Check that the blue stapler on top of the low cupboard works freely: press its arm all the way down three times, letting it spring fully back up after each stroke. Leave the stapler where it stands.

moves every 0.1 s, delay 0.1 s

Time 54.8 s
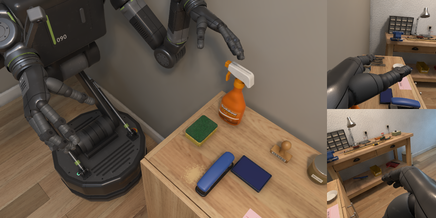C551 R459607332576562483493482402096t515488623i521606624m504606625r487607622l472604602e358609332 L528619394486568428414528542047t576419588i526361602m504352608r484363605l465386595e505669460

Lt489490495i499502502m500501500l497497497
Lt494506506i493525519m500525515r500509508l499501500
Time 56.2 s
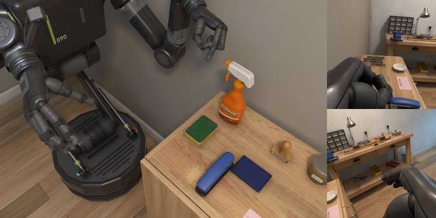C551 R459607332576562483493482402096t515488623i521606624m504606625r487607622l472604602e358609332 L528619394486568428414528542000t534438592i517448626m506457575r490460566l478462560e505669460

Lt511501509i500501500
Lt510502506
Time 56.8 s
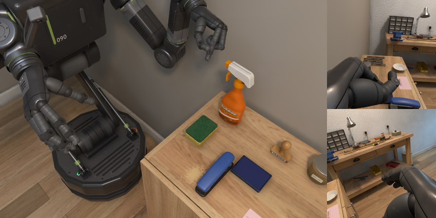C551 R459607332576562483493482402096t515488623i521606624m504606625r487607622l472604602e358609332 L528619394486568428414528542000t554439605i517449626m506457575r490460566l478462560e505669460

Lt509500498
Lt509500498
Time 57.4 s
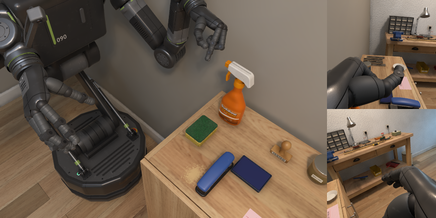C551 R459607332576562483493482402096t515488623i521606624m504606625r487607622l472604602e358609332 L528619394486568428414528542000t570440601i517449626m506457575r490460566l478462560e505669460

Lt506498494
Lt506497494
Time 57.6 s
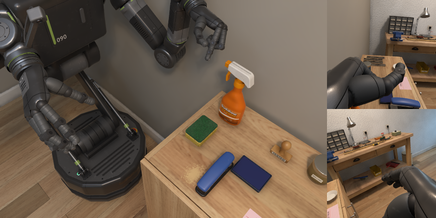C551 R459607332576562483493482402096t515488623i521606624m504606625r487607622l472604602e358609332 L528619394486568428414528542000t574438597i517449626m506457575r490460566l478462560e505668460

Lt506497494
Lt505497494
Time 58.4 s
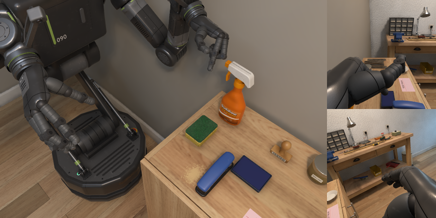C551 R459607332576562483493482402096t515488623i521606624m504606625r487607622l472604602e358609332 L531626383496572430417536542000t582434588i517449626m506457575r490460566l478461560e505670463

L509533456505497482500e500502506
L509534461504497482500e497503502
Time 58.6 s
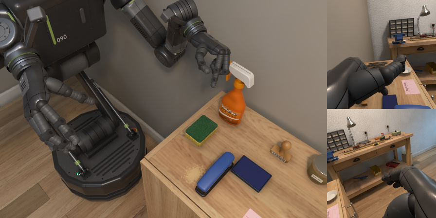C551 R459607331576562483493482402096t515488623i521606624m504606625r487607622l472604602e358609332 L533632374505574433421544543000t582434588i517449626m506457575r490460566l478462560e505671464

R500498502 L511533466504497482500
L512534469504497482500
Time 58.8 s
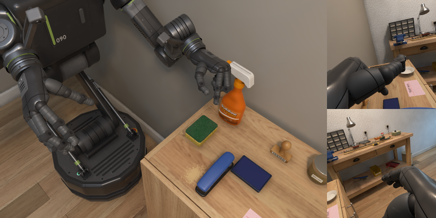C551 R458608331576562483493482402096t515488623i521606624m504606625r487607622l472604602e358609332 L535639366516575436426552543000t582434588i517449626m506457575r490460566l478462560e504672464

L510533471505497482500e497501497
L509534473505498482500e501498500
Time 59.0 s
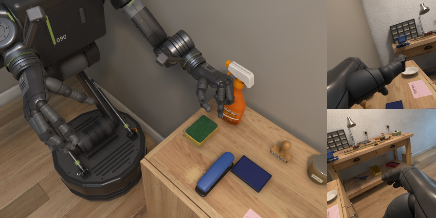C551 R459607332576562483493482402096t515488623i521606624m504606625r487607622l472604602e358609332 L538645360526575439432559543000t582434588i517449626m506457575r490460566l478462560e503672463

L511533477505498483500
L511534482504498483500
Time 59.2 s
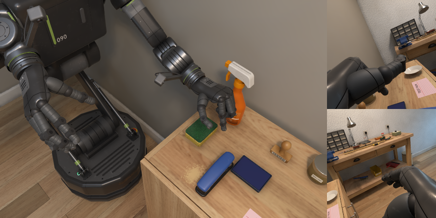C551 R459607331576562483493482402096t515488623i521606624m504606625r487607622l472604602e358609332 L540652355535573442439565545000t582434588i517449626m506457575r490460566l478462560e504672463

R500499502 L509531486504498484500e497502498
L508524491503498487500t499500500e504498501
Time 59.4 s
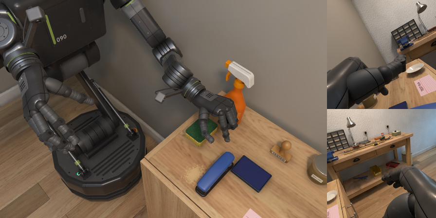C551 R458607331576562483493482402096t515488623i521606624m504606625r487607622l472604602e357609332 L542659351544571445446570546000t582434588i517449626m506457575r490460566l478462560e502673463

L507516495502498491500e505497500
L504509499501499496500
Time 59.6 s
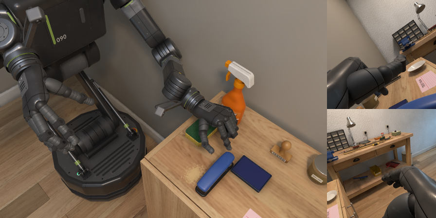C551 R458607331576562483493482402096t515488623i521606624m504606625r487607622l472604602e358609332 L544663350551568447451573547000t581434588i517449626m506457575r490460566l478462560e503672463

hold
hold
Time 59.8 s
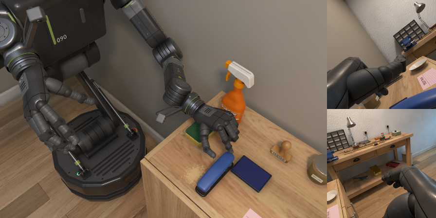C551 R459607331576562483493482402096t515488623i521606624m504606625r487607622l472604602e358609332 L545665349553567448453574547000t581434588i517449626m506457575r490460566l478462560e503672463

L499499502t499499500
L497505503
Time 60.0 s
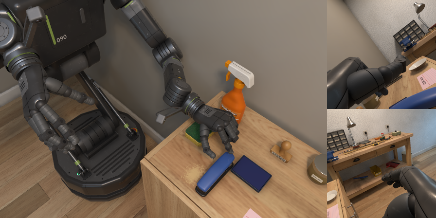C551 R458607331576562483493482402096t515488623i521606624m504606625r487607622l472604602e358609332 L545665349552567448453574547000t581434588i517449626m506457575r490460566l478462560e503672463

L494513504
L494520504
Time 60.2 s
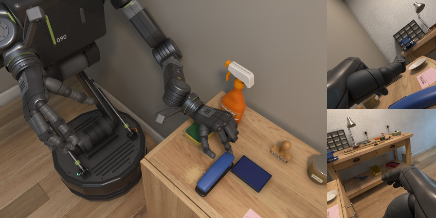C551 R458607331576562483493482402096t515488623i521606624m504606625r487607622l472604602e358609332 L544667350552567448452574547000t580433588i517449626m506457575r490460566l478462560e502673464

L497521504
L500523504t501501500
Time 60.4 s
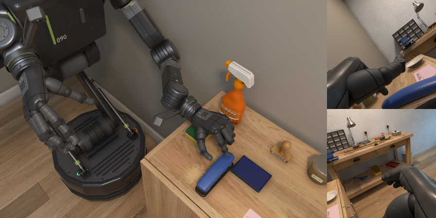C551 R458607331576562483493482402096t515488623i521606624m504606625r487607622l472604602e358609332 L543672350552567448452574547000t580433588i517449626m506457575r490460566l478462560e500675465

L501523505
L501526505
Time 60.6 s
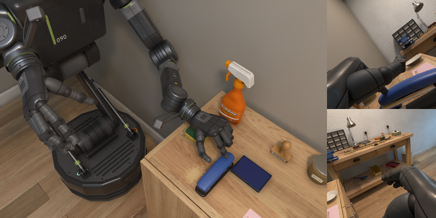C551 R458607332576562483493482402096t515488623i521606624m504606625r487607622l472604602e358609332 L543675351553566447453575547000t581434588i517446626m506457575r490460566l478462560e499677466

L501526503e495505504
L501521502
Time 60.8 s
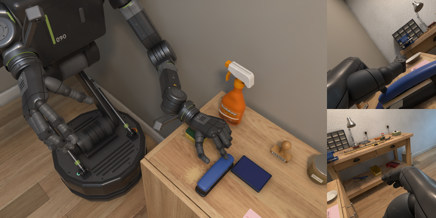C551 R458607332576562483493482402096t515488623i521606624m504606625r487607622l472604602e358609332 L542678352553566446453575546000t581434588i516442627m506457575r490460566l478462560e498678466

hold
hold
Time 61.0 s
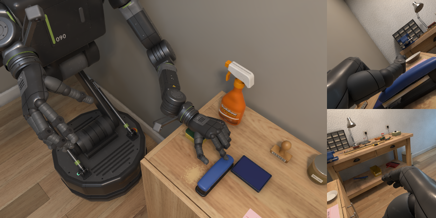C551 R458607332576562483493482402096t515488623i521606624m504606625r487607622l472604602e358609332 L542678352553565446454576546000t581434588i515440628m506457575r490460566l478462559e497678467

Lt501501500
hold
L504507499
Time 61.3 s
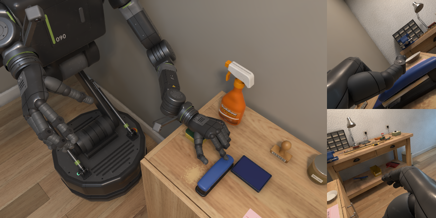C551 R458607332576562483493482402096t515488623i521606624m504606625r487607622l472604602e358609332 L542678352553565446454576546000t582435588i515440628m506457575r490460566l478462560e497678467

L504496497
L504484496t499499500
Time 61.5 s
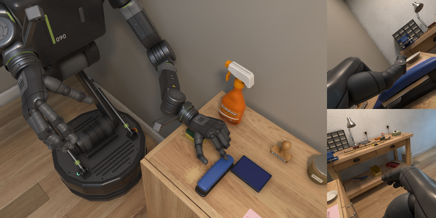C551 R458607332576562483493482402096t515488623i521606624m504606625r487607622l472604602e358609332 L542677352553566446453575546000t582435588i516441627m506457575r490460566l478462560e498677467

L503477495
L503479497
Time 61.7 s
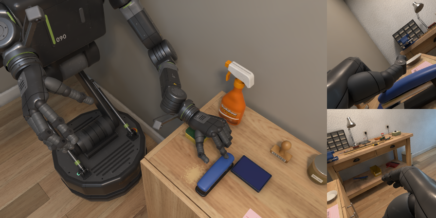C551 R458607331576562483493482402096t515488623i521606624m504606625r487607622l472604602e358609332 L542673351553567447453575547000t581435588i517446626m506457575r490460566l478462560e499676465

L502485499
L501495501
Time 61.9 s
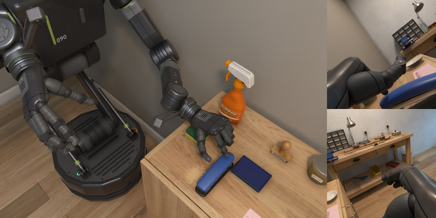C551 R459607331576562483493482402096t515488623i521606624m504606625r487607622l472604602e358609332 L543670350552567448452574547000t581434588i517449626m506457575r490460566l478462560e500675464

L500507502
L499517503t501501500
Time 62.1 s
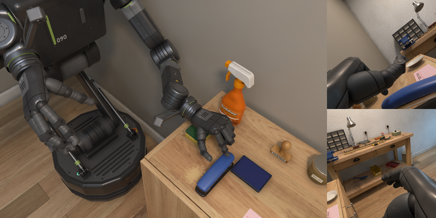C551 R459607331576562483493482402096t515488623i521606624m504606625r487607622l472604602e358609332 L543671350552567448452574547000t581434588i517449626m506457575r490460566l478462560e500675464

L499524505e495507507
L500525506e495507507
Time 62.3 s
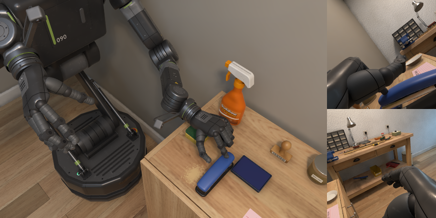C551 R458607332576562483493482402096t515488623i521606624m504606625r487607622l472604602e358609332 L543674351553567447453575547000t582435588i517446626m506457575r490460566l478462560e499676465

L501528505e494506506
L501524503
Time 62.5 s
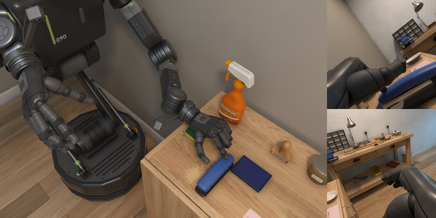C551 R458607332576562483493482402096t515488623i521606624m504606625r487607622l472604602e358609332 L542677352553566447453575546000t582435588i516442627m506457575r490460566l478462560e498677466

L501519501
L502509499
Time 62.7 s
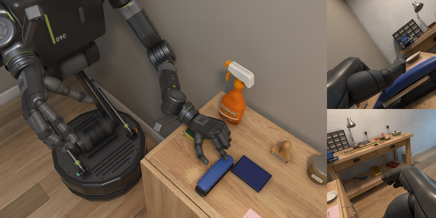C551 R458607332576562483493482402096t515488623i521606624m504606625r487607622l472604602e358609332 L542678352553565446454576546000t582435588i515439628m506457575r490460566l478462559e497678467

L504496497
L504483496
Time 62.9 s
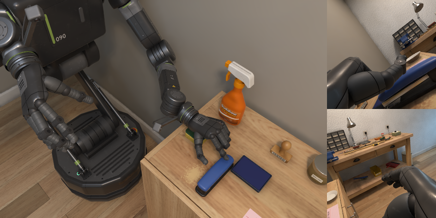C551 R458607332576562483493482402096t515488623i521606624m504606625r487607622l472604602e358609332 L542677352553566446453575546000t582435588i516440628m506457575r490460566l478462560e498677466

L503477496
L502479497
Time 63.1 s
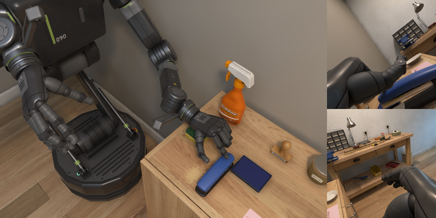C551 R458607331576562483493482402096t515488623i521606624m504606625r487607622l472604602e358609332 L542673351553567447453575547000t582435588i517446626m506457575r490460566l478462560e499676465

L502485499t499499500
L500494501
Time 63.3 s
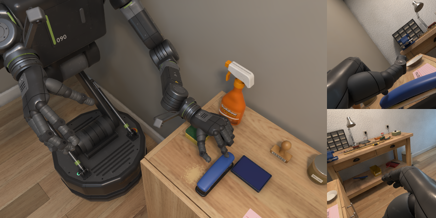C551 R459607331576562483493482402096t515488623i521606624m504606625r487607622l472604602e358609332 L543670350552567448452574547000t582435588i517449626m506457575r490460566l478462560e500675464

L500507502
L499517503t501500500e497505505
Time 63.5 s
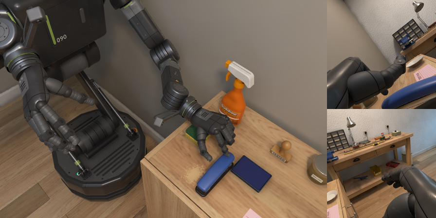C551 R459607331576562483493482402096t515488623i521606624m504606625r487607622l472604602e358609332 L543671350552567448452574547000t581434588i517449626m506457575r490460566l478462560e500675464

L500524505e495507507
L500525506e494507507
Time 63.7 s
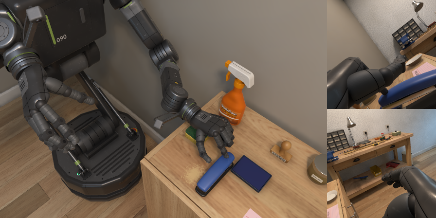C551 R458607332576562483493482402096t515488623i521606624m504606625r487607622l472604602e358609332 L543674351553567447453575547000t582434588i517446626m506457575r490460566l478462560e499676465

L500527505e492507505
L501523503
